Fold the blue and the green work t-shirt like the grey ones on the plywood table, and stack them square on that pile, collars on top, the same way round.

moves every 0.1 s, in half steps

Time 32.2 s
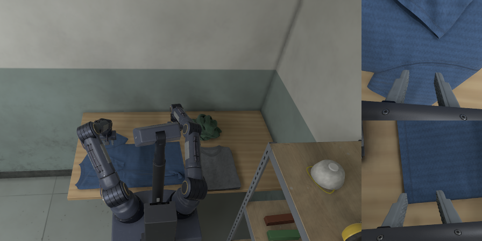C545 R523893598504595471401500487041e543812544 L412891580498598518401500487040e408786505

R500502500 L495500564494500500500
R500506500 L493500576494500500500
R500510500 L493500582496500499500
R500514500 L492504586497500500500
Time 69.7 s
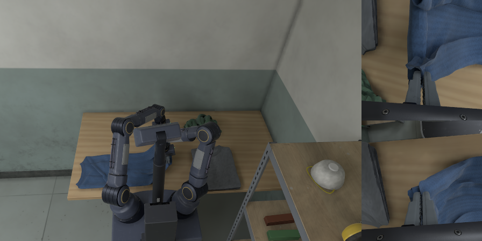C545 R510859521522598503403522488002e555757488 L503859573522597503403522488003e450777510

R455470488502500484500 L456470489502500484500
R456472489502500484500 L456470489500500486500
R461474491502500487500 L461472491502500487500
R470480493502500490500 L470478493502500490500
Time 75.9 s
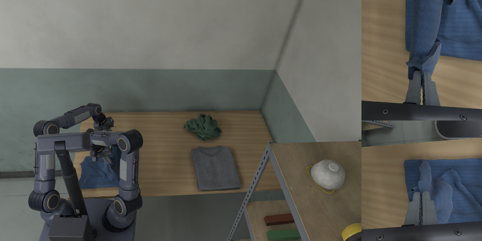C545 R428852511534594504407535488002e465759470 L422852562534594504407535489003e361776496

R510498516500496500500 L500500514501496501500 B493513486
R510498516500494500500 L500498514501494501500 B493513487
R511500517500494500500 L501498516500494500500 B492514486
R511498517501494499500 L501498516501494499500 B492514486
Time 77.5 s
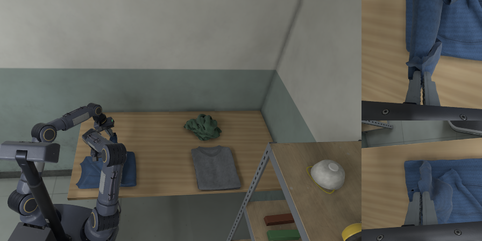C545 R429852511534594504407534489002e450761452 L423852563534594504407535489003e356783498

R511498520501494499500 L501500518500494500500 B492515484
R511498517500494500500 L500500517500494500500 B492515485
R511498517500494500500 L500498517500494500500 B492515485
R511498520500494500500 L500498517501494499500 B492515485
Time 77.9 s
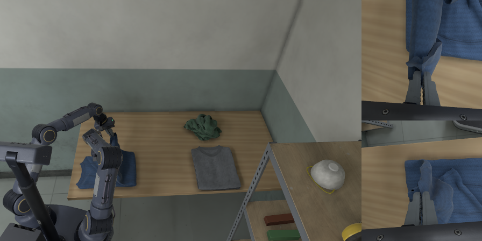C545 R429852511534594504407534489002e446761448 L423852563534594504407534489003e355786499

R508498517500494500500 L500498514501494499500 B492514486
R511500517501494499500 L501498516500494500500 B492514486
R511498517501494499500 L500498514500494500500 B492514485
R510498516500494500500 L500498514 B493513486
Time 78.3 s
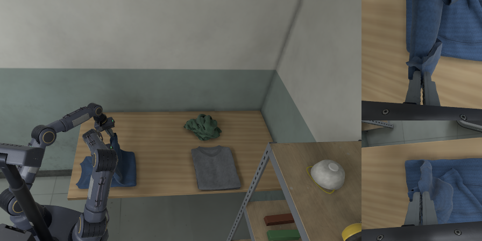C545 R429852510534594504407534489002e441762445 L423852562534594504407535489003e354789499

R508498514500496500500 L500498514500496500500 B493513487
R510500516500496500500 L500498514500494500500 B493513487
R508498514500494500500 L498498513501494499500 B493512488
R508498514 L500498514501494499500 B494512488
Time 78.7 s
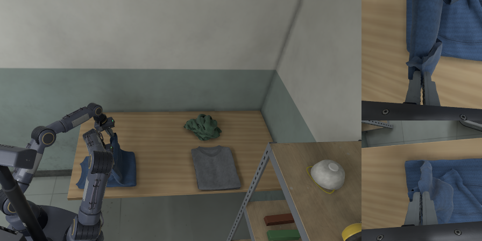C545 R429852510534594504407534489002e437763442 L423852562535594504407535489003e353791499

R507498513501496499500 L500498511 B494511489
R507500513501496499500 L500498511500496500500 B494510489
R507498510500496500500 L500498511500496500500 B494510490
R507498510500496500500 L500498508500496500500 B495509490
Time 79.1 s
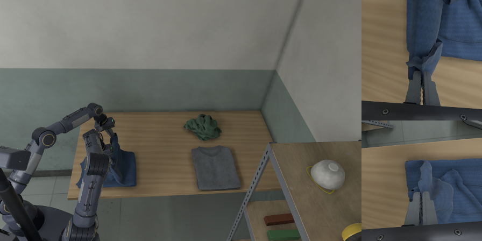C545 R429852510534594504407534489002e434764440 L423852562534594504407535489003e353794500

R505498511500496500500 L498498510500496500500 B496509491
R506498509 L500500508 B496508492
R506498509500498500500 L500498508501498499500 B496508492
R504498507501496499500 L500498506501496499500 B496507492
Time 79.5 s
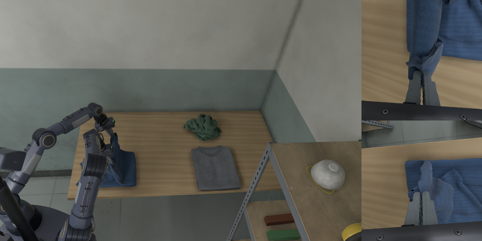C545 R430852510534594504407534489002e431765439 L424852562535594504407535489003e352796500

R503498506 L499498504 B496506494
R503500506500498500500 L499498504500498500500 B497505495
R504498504500498500500 L499498504 B497505495
R504498504 L500498503500498500500 B498505495
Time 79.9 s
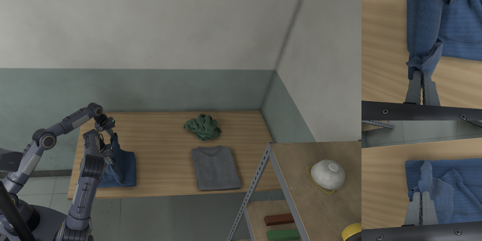C545 R430852510534594504407534489002e429765438 L424852562534594504407534489003e352798500

R503498503 L499500501 B498504496
L499496501 B499503497
R500498500 L499498501
R500498500500498500500 B499501499
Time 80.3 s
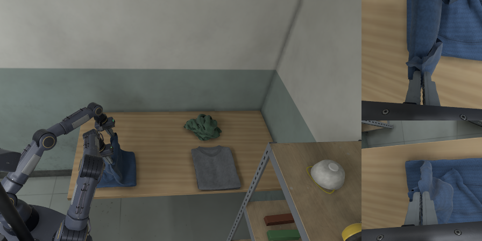C545 R430852510534594504407534489002e428765438 L424852562534594504407535490003e352799501

hold
hold
hold
hold
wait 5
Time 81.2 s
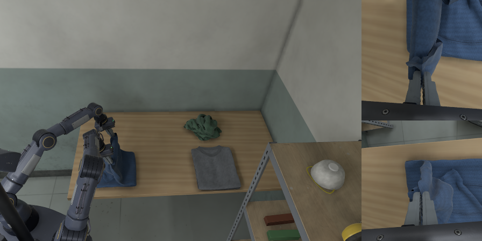C545 R430852510534594504407534489002e428765438 L424852562534594504407535490003e352799501

R489506497501500496500 L487506496501500496500
R479514495502500490500 L477514494502500490500
R466524494500500486500 L465522492502498484500
R459532492500498483500 L459530490502498484500
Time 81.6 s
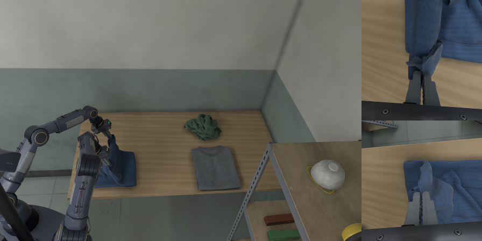C545 R425856510541591505409541489002e424766440 L419856561541591505410542489003e344792501

R456538492503498480500 L453538489502498482500
R455542491505500479500 L452542488502500479500
R452548491503500480500 L449548488503500477500
R453550492502500479500 L452550488502500479500
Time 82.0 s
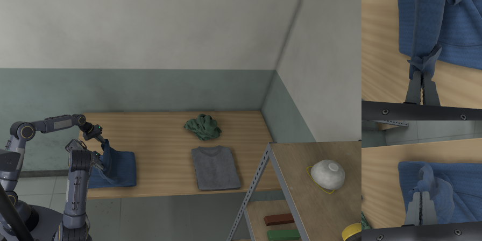C545 R415866508554584507417554489002e414768447 L408866559555584507417555490003e328787502

R459552492502500479500 L458552491503500480500
R459556492503500480500 L458556491503500480500
R462556492503500480500 L461556491503500480500
R463556491503500480500 L463558491502500482500
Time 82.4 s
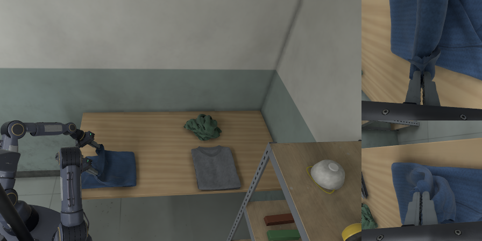C545 R406878507566575508426567491002e399776456 L400878558566575509426566491003e313791507

R466558491503500483500 L466558491502500482500
R468560492503498483500 L468560490502500482500
R472556494502500484500 L473556493502500484500
R477552494502500487500 L477550494502500484500
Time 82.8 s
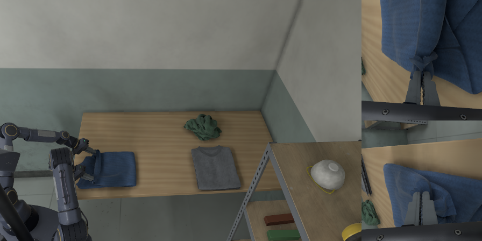C545 R400890506575566509435575492002e385787463 L393890556574566509434575492003e300804513

R483542494502500490500 L485540496502500487500
R489530494502500493500 L489530494502500493500
R496516496 L494516494500500497500
L500504497
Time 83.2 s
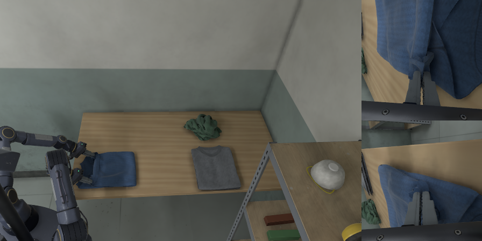C545 R398896505578562510438578492002e379794466 L391896556578562510438578492003e292813515

hold
hold
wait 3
L503498497
hold
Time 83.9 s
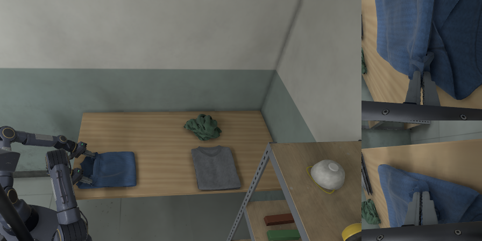C545 R398896505577563510438578492002e379793466 L391896556578562510438578492003e293813515

hold
hold
R493500496 L493500496
R485502496 L486500494
R482502495 L483500494
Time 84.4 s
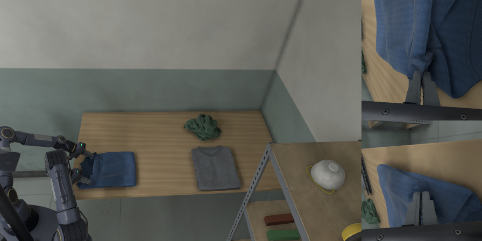C545 R395896505577563510438578492002e378794466 L389896555578562510438578492003e292813515

R483502494 L485502496
R490502496 L492500497
hold
hold
hold
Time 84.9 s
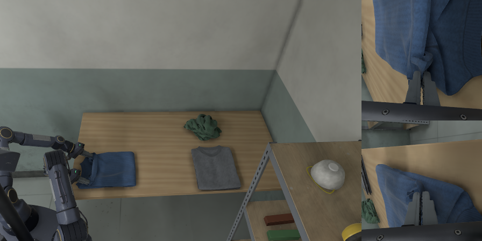C545 R394897505577563510438578492002e376795466 L388897555578562510438578492003e290814514

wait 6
R503498497500500500520 L500498497500500500519
hold
hold
R500500497 L501498499
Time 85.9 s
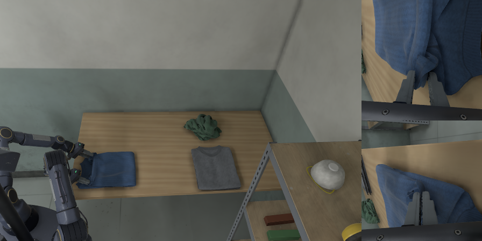C545 R394897505577563510438578492006e377795466 L387897555578562510438578492022e290813514

hold
hold
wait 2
R497494497 L497496497
R489486497500500503500 L489486497501500504500
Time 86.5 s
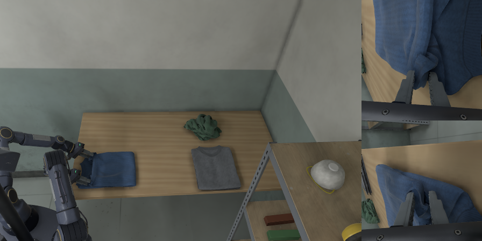C545 R393897505577563510438578492022e376795466 L387897555578562510438578492022e290813514

R480474497500500508500 L479474495500500508500
R472462494498500516500 L469460494498500516500
R473458493498500521500e540458486 L472458494498500521500
R487462496498500527500 L486462494497500528500
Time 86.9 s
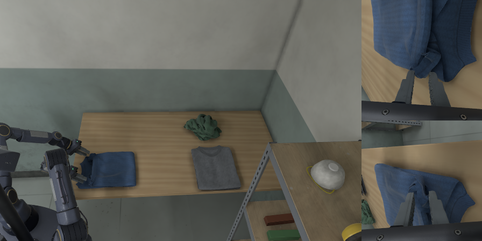C545 R388890504571570509430571491022e381788463 L382890555571570509431571491022e292800510

R506470500497500531500 L503472494495500532500
R520480503495500532500 L520478495497500534500
R530484505495500532500 L531484492497500534500
R538488505497500534500 L540486492497500534500
